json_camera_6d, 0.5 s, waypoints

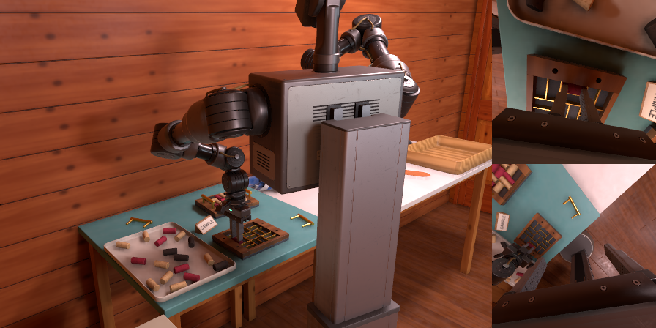R 227 -71 1518, 1 95 32, 99 -6 16, 110. L -33 256 1523, 2 95 32, -64 -23 74, 24. Base. Camera 766, -1 -95 -32
{"right": {"position": [0.227, -0.071, 1.518], "rotation": [-0.169, -0.309, 0.936, 0.986, -0.064, 0.157], "gripper": 0.110}, "left": {"position": [-0.033, 0.256, 1.523], "rotation": [-0.771, 0.215, -0.600, -0.637, -0.232, 0.735], "gripper": 0.024}, "base": [0.000, 0.000, 0.000]}

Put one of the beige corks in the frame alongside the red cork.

{"right": {"position": [0.226, -0.072, 1.519], "rotation": [-0.168, -0.308, 0.936, 0.986, -0.064, 0.156], "gripper": 0.110}, "left": {"position": [-0.054, 0.248, 1.493], "rotation": [-0.799, 0.203, -0.566, -0.601, -0.239, 0.763], "gripper": 0.056}, "base": [0.000, 0.000, 0.000]}
